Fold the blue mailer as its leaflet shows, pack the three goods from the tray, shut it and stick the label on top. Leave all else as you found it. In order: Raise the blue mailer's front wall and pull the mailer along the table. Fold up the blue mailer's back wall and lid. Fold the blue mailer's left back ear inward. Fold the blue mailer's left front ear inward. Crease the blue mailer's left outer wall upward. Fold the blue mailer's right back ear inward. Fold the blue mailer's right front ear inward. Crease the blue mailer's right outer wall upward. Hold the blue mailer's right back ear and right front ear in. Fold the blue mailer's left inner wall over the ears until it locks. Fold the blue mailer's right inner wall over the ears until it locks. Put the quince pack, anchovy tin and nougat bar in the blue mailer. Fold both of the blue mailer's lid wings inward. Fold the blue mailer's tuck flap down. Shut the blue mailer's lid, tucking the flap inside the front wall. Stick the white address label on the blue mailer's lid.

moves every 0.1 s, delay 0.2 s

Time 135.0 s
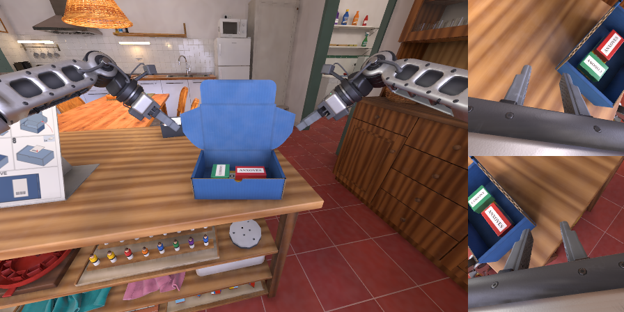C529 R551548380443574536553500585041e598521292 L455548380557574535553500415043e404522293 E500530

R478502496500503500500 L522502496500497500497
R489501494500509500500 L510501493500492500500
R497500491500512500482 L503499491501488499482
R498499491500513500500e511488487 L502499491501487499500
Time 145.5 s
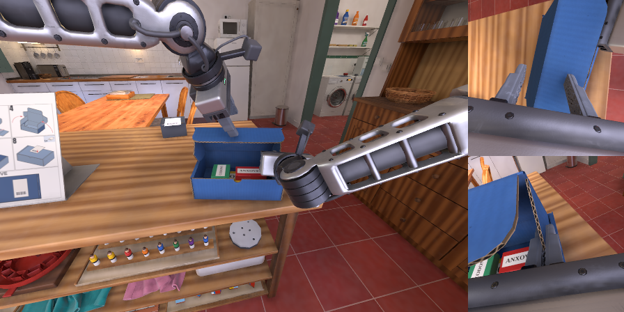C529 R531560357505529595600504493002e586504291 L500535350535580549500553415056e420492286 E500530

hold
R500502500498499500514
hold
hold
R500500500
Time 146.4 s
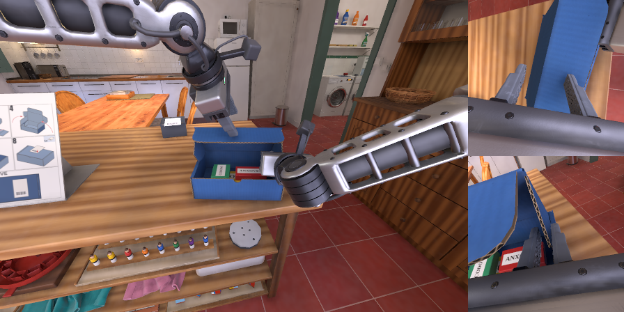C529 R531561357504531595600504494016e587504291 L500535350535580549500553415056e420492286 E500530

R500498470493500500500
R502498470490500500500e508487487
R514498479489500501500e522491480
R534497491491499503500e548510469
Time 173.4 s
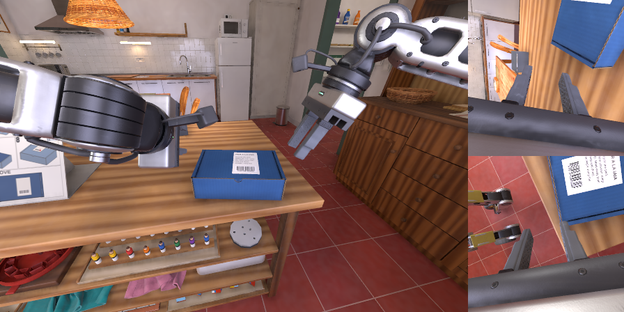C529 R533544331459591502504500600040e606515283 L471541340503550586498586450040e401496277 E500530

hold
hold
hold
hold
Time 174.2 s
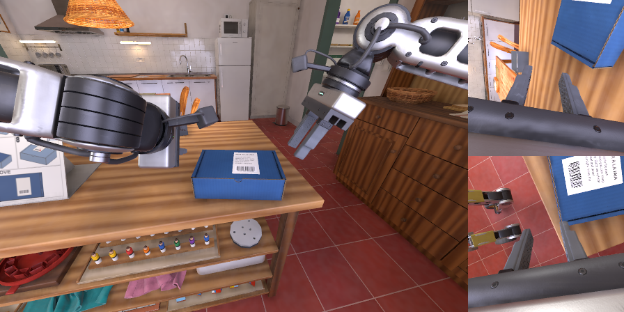C529 R533544331459591501503500600040e605515283 L471541340503550586498586450040e401496277 E500530

done
